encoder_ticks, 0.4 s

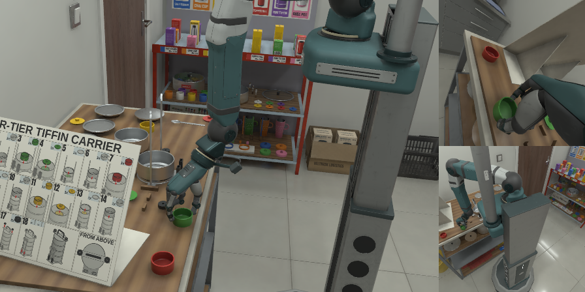R joints -45 77 105 -39 0, 385 349 938, 0 0 -100, 70 71 0, 30, tips 15 15 124, 15 76 126, 6 44 69. Torso joints 980. Base. Camera 98 1281 1620, 19 -87 -45, -97 -24 6
1534,2927,3243,1599,2046,30,15,15,124,15,76,126,6,44,69,980,0,0,2048

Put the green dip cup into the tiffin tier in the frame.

1559,2875,3299,1596,2044,15,16,23,123,16,67,125,6,44,65,980,0,0,2048
